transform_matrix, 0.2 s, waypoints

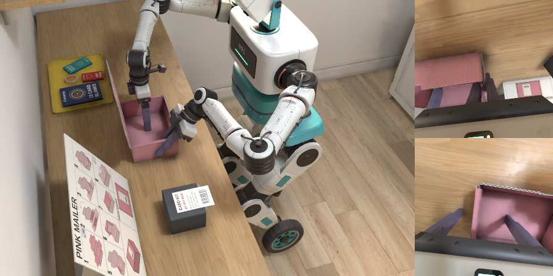R 493 -87 14, 0 1 -100, 9 100 1, 127. L 500 122 37, 64 -6 -76, 9 100 0, 12. Base. Camera 747 1175 1199, -26 -65 -72, -93 37 1
right matrix: -0.996 0.087 0.004 0.493 0.087 0.996 0.008 -0.087 -0.003 0.008 -1.000 0.014; gripper: 0.127
left matrix: -0.760 0.091 0.644 0.500 0.068 0.996 -0.060 0.122 -0.647 -0.002 -0.763 0.037; gripper: 0.012
base: 0.000 0.000 0.000

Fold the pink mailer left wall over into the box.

right matrix: -0.996 0.089 -0.003 0.492 0.089 0.995 -0.036 -0.088 0.000 -0.037 -0.999 0.002; gripper: 0.128
left matrix: -0.767 0.089 0.635 0.501 0.070 0.996 -0.056 0.124 -0.637 0.002 -0.771 0.031; gripper: 0.010
